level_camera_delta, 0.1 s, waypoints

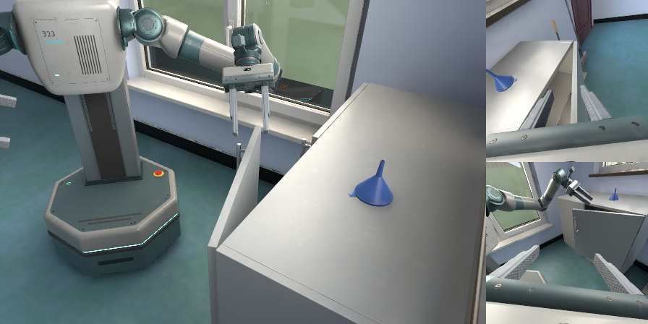R -525 397 729, 83 42 37, 29 25 -92, 128. L 27 432 776, 4 60 -80, -99 14 6, 63. Camera 1296, 1 56 83, 100 -2 0

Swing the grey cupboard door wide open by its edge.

R493500504500500500500 L500503501514504503500
